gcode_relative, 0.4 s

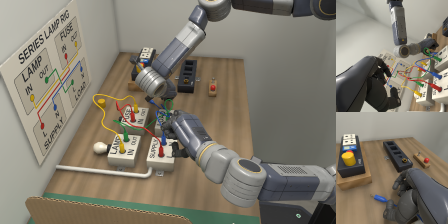R 561 -225 43, 39 -32 -86, -63 -78 0, 15, tips 17 26 106, 17 68 108, 7 44 74, -10 40 66, -21 39 60. L 459 131 191, 68 -35 -64, -22 74 -64, 15, tips 17 -26 106, 18 -68 108, 6 -43 74, -10 -40 66, -21 -39 59. Base. Camera 383 653 698, 12 -77 -63, -99 -14 -1

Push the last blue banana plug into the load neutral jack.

T1 G91 G1 X16.0 Y-9.4 Z-21.4 A0.5 B0.1 C0.0 S15.4
T2 G91 G1 X0.0 Y0.0 Z0.0 A0.0 B0.0 C0.0 S15.0
